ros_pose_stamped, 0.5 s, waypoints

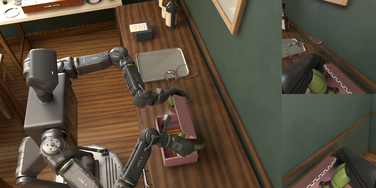R 633 -235 189, 68 46 -57, 57 -82 1, 47, tips 15 4 124, 15 89 126, 6 44 75, -10 40 66, -21 39 60. L 628 -51 191, 71 -42 -57, -51 -86 -1, 48, tips 15 -4 125, 15 -89 125, 6 -44 74, -10 -40 66, -21 -39 60. Base. Camera 384 -753 1243, 4 60 -80, 99 -14 -6
right_pose: {position: {x: 0.6326, y: -0.2355, z: 0.1893}, orientation: {x: -0.847, y: -0.265, z: -0.441, w: 0.134}}
right_gripper: {position: 0.0474}
right_thumb: {thumb_x: 0.0153, thumb_y: 0.0043, thumb_z: 0.1241}
right_index: {index_x: 0.0153, index_y: 0.0894, index_z: 0.1257}
right_middle: {middle_x: 0.0057, middle_y: 0.0440, middle_z: 0.0754}
right_ring: {ring_x: -0.0098, ring_y: 0.0398, ring_z: 0.0660}
right_little: {little_x: -0.0213, little_y: 0.0393, little_z: 0.0596}
left_pose: {position: {x: 0.6275, y: -0.0515, z: 0.1913}, orientation: {x: 0.854, y: -0.240, z: 0.446, w: 0.118}}
left_gripper: {position: 0.0476}
left_thumb: {thumb_x: 0.0150, thumb_y: -0.0039, thumb_z: 0.1246}
left_index: {index_x: 0.0152, index_y: -0.0889, index_z: 0.1253}
left_middle: {middle_x: 0.0061, middle_y: -0.0439, middle_z: 0.0743}
left_ring: {ring_x: -0.0098, ring_y: -0.0398, ring_z: 0.0659}
left_little: {little_x: -0.0212, little_y: -0.0390, little_z: 0.0598}
base: {forward: 0.0000, left: 0.0000, turn_left: 0.000}

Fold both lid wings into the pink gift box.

right_pose: {position: {x: 0.6282, y: -0.2212, z: 0.1875}, orientation: {x: -0.841, y: -0.319, z: -0.408, w: 0.152}}
right_gripper: {position: 0.0466}
right_thumb: {thumb_x: 0.0153, thumb_y: 0.0040, thumb_z: 0.1243}
right_index: {index_x: 0.0148, index_y: 0.0892, index_z: 0.1256}
right_middle: {middle_x: 0.0067, middle_y: 0.0421, middle_z: 0.0752}
right_ring: {ring_x: -0.0098, ring_y: 0.0398, ring_z: 0.0658}
right_little: {little_x: -0.0211, little_y: 0.0394, little_z: 0.0598}
left_pose: {position: {x: 0.6234, y: -0.0655, z: 0.1897}, orientation: {x: 0.851, y: -0.294, z: 0.413, w: 0.135}}
left_gripper: {position: 0.0474}
left_thumb: {thumb_x: 0.0149, thumb_y: -0.0037, thumb_z: 0.1246}
left_index: {index_x: 0.0148, index_y: -0.0890, index_z: 0.1252}
left_middle: {middle_x: 0.0061, middle_y: -0.0437, middle_z: 0.0742}
left_ring: {ring_x: -0.0103, ring_y: -0.0399, ring_z: 0.0659}
left_little: {little_x: -0.0208, little_y: -0.0390, little_z: 0.0600}
base: {forward: 0.0000, left: 0.0002, turn_left: 0.000}
